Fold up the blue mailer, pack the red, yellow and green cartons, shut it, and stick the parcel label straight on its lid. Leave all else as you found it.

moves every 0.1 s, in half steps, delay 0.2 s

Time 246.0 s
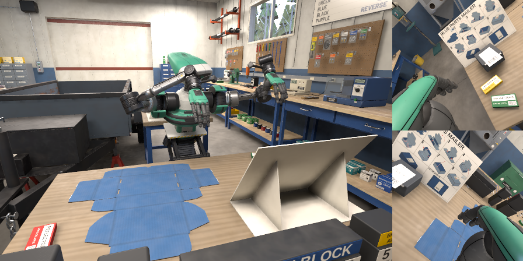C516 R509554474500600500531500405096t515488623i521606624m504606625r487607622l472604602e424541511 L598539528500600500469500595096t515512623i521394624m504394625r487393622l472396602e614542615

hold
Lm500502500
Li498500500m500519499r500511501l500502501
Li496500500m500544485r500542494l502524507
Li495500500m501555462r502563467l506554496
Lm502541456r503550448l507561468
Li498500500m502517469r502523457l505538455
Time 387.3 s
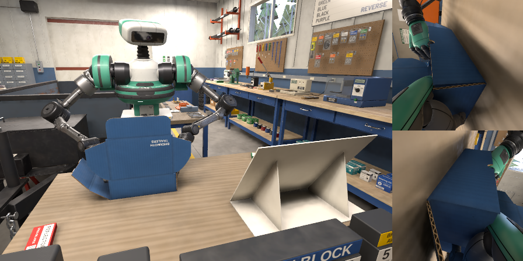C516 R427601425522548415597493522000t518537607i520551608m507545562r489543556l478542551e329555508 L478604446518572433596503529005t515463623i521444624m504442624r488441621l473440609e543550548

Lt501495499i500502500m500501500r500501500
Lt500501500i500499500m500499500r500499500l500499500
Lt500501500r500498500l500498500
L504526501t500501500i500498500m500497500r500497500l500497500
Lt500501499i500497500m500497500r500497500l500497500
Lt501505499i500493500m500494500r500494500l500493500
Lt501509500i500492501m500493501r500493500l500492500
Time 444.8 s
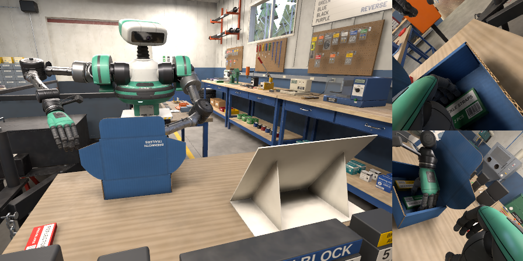C516 R387569437512599490572484432039t515520624i521574625m504574625r487574622l472577609e308502516 L438606435499600500597501524065t515494624i521415625m504412625r487415621l473406607e508550507

L502478500t500492500i500503500m500501500
L502454500t501481499i500509500m500505500
L502432500t502473497i500513499m500508499e520474490
L500420502t500504500i500496500m500501500
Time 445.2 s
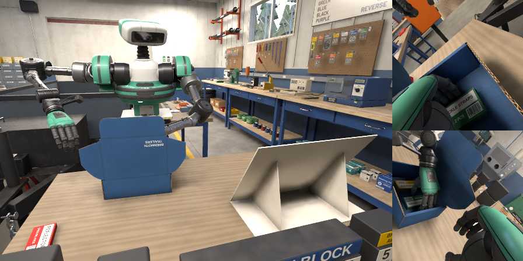C516 R387569437512599490572484432039t515520624i521574625m504574625r487574622l472577609e308502516 L438603434499600500597501524061t515491624i521417625m504412625r487415621l473412609e509549507

L500418500
L498426500
L500444500
L500462500
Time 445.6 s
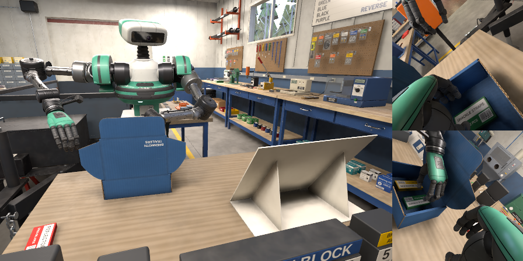C516 R387569437512599490572484432039t515520624i521574625m504574625r487574622l472577609e308502516 L438589435500600500597500524053t515485624i521418625m504416625r487415621l473412609e512545505

L500480500t500501500
hold
hold
hold
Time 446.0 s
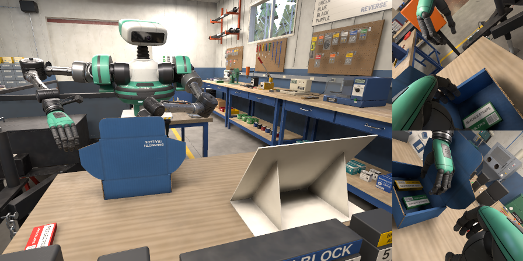C516 R387569437512599490572484432039t515520624i521574625m504574625r487574622l472577609e308502516 L438580435500600500597500524062t515491624i521415625m504415625r487415621l473412609e513542503

R467504499498490502500 L534494526
R434506497495480505500 L568488551
R420506498493476506500 L585486564
R422504498493476506500 L585486564
R420506496493476506500 L585486564e577492566
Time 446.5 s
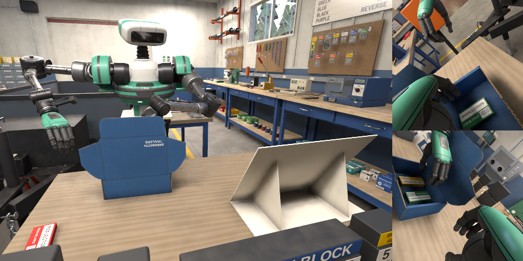C516 R378570437511599489578485439039t515520624i521574625m504574625r487574622l472577609e307497520 L447579441500600500597500524062t515491624i521415625m504415625r487415621l473412609e524543511

R420506496493474506500 L584486562e573484568
R420508496493474508500 L584486562
R424506497495476507500 L582486563
R432506498495480505500 L578486559
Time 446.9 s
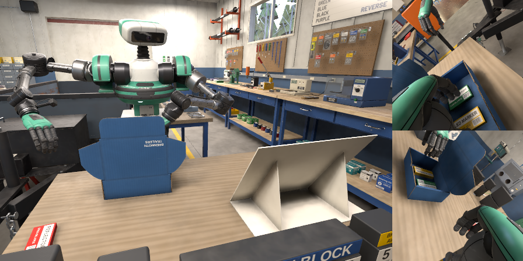C516 R361572436509599486588485455039t515520624i521574625m504574625r487574622l472577609e307496524 L465576454499600500597501524062t515491624i521415625m504415625r487415621l473412609e540541526

R444504497495482505500 L570488553
R459504498497488505500 L555490540
R473504497499492504500 L536494525
R485502499 L519498512
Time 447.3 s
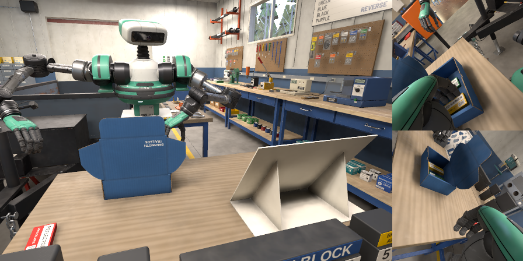C516 R348573435508598483594487468039t515520624i521574625m504574625r487574622l472577609e306498524 L480574466499600500597501524062t515491624i521415625m504415625r487415621l473412609e549536540

hold
hold
L500498500
hold
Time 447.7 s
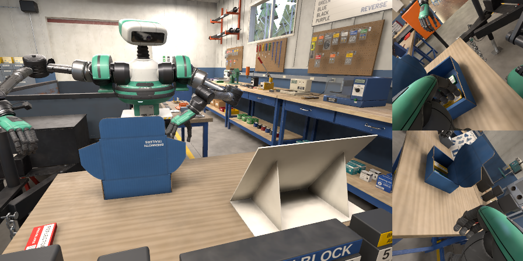C516 R345573435507598483595488470039t515520624i521574625m504574625r487574622l472577609e306498524 L484573468499600500597501524062t515491624i521415625m504415625r487415621l473412609e550535542

hold
B502498505
B508492518
B517484536
B525478551
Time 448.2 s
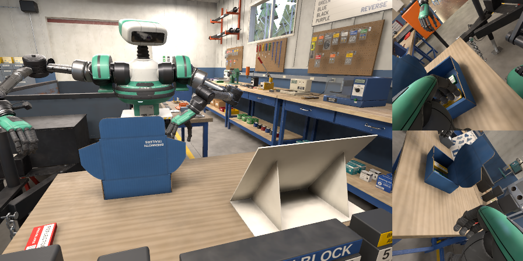C516 R347573433507598483595488472039t515520624i521574625m504574625r487574622l472577609e306498520 L485573469499600500597501526062t515491624i521415625m504415625r487415621l473412609e550535543

B529474560
B529474560
B525478553
B518484539
